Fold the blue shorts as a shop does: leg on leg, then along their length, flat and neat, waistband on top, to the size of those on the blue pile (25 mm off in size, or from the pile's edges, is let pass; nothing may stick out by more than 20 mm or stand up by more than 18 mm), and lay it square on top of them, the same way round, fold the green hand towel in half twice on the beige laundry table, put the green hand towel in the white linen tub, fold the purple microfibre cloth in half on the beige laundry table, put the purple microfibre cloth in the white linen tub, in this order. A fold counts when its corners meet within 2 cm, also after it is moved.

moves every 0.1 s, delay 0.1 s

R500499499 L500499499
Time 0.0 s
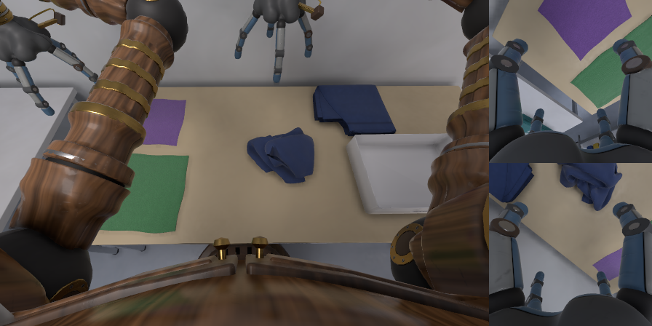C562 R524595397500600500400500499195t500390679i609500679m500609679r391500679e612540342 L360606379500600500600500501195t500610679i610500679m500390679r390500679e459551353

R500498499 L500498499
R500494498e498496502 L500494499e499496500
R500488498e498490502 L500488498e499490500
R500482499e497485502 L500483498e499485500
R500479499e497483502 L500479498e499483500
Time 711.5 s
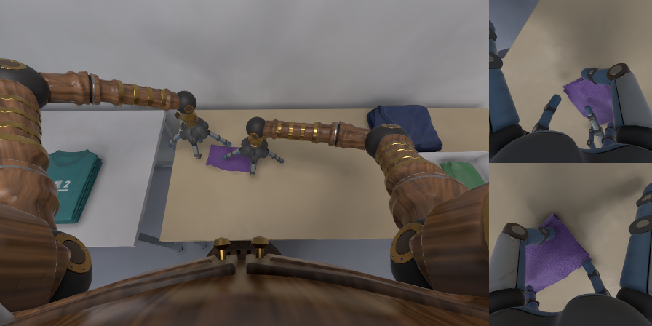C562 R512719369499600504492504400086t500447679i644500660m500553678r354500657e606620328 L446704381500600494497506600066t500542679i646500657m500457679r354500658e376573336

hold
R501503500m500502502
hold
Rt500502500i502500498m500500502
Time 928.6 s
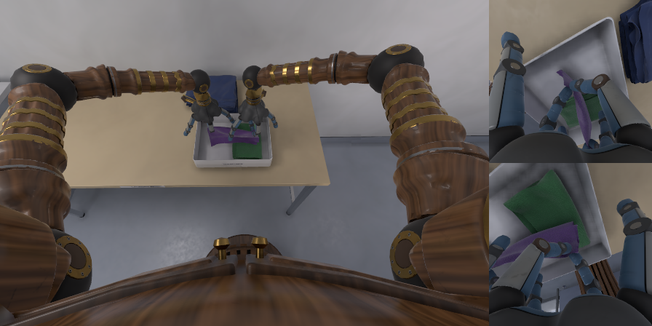C562 R513691393504599489530488405000t500489675i616500677m500509674r385500677e591577351 L459694403499600505469495595000t500511674i623500675m500492673r385500677e386580341

R500504498501500500500
R500503498
R501501498501500500500
hold
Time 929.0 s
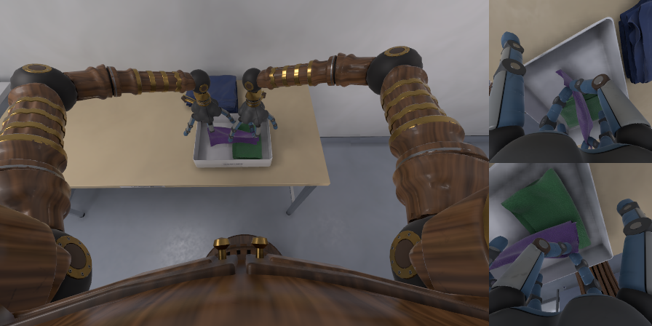C562 R513693393504599490530489405000t500489675i616500677m500509674r385500677e591578351 L459694403499600505469495595000t500511674i623500675m500492673r385500677e386580340

hold
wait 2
R500497499 L500497498
R500496499501500501500 L501494497
R501495499 L501492496499500500500
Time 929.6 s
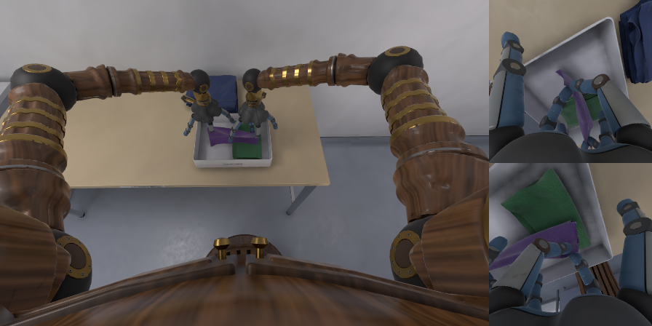C562 R513693393504599490530489405000t500489675i616500677m500509674r385500677e592578351 L459694403499600505469495595000t500511674i623500675m500492673r385500677e386579340

R502494498501500500500 L500492495
R501493498502500500500 L500492494499500500500e500494501
R500493498e499496501 L501491493499500499500
R501492498501500501500e500493501 L501490493498500500500
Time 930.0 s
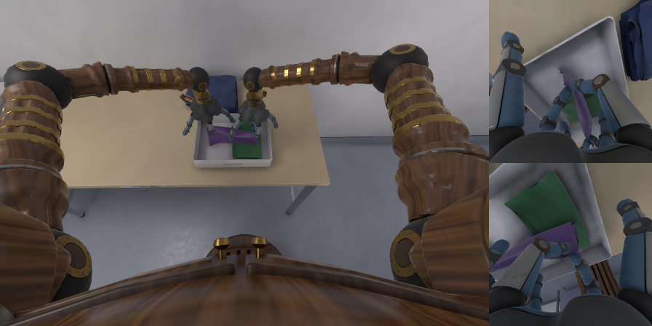C562 R513690393503600492530492405000t500489675i616500677m500509674r385500677e593577351 L459690402499600504469496595000t500511674i623500675m500492673r385500677e385577340

R501492498501500501500e502495500 L500490492498500500500
R501492498502500501500 L501490491
R501492498 L500490491
R501491497501500500500 L500490490499500500500
